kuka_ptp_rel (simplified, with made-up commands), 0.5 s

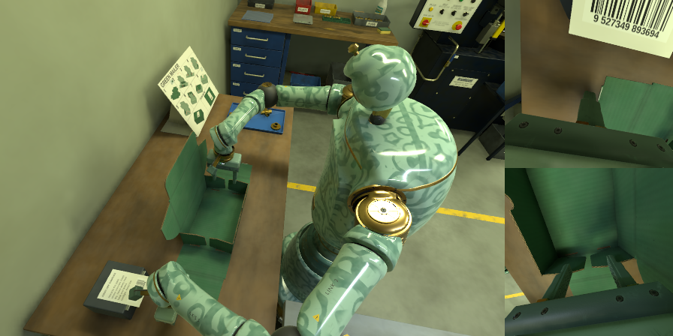R joints 90 14 -86 89 116 -112 21, 494 -21 888, 0 -1 -100, 100 0 0, 65. L joints 83 61 -88 86 105 -85 50, 533 404 813, 8 0 -100, -2 -100 0, 0. Torso joints 269. Base. Camera 345 559 1609, 6 -67 -74, -98 -16 7

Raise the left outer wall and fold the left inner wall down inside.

R: PTP_REL {A1 0.02, A2 0.21, A3 0.01, A4 0.34, A5 -0.01, A6 0.03, A7 0.12}
R: GRIP(65.9)
L: PTP_REL {A1 0.15, A2 1.08, A3 1.66, A4 0.68, A5 4.71, A6 -0.03, A7 -2.41}
